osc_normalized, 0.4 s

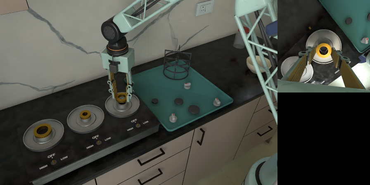R 677 368 1001, 0 -1 -100, -77 -64 1, 61. Camera -103 714 1737, 66 -37 -65, -50 -87 -1

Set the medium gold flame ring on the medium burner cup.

[-0.002, 0.004, -0.019, 0.000, 0.000, 0.000, 0.41]
